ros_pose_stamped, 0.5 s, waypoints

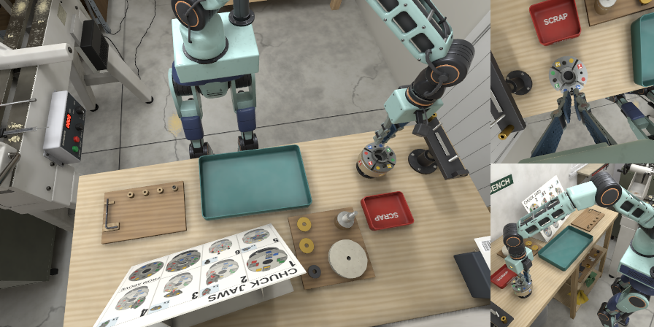R 425 467 133, 1 -2 -100, 0 -100 2, 8. Base. Camera 742 29 809, -41 5 -91, 16 99 -2
pose: {position: {x: 0.4251, y: 0.4673, z: 0.1326}, orientation: {x: 1.000, y: 0.002, z: 0.004, w: 0.008}}
gripper: {position: 0.0082}
base: {forward: 0.0000, left: 0.0000, turn_left: 0.000}

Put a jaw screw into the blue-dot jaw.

pose: {position: {x: 0.4246, y: 0.4663, z: 0.1233}, orientation: {x: 1.000, y: 0.001, z: 0.005, w: 0.006}}
gripper: {position: 0.0000}
base: {forward: 0.0001, left: 0.0001, turn_left: 0.000}
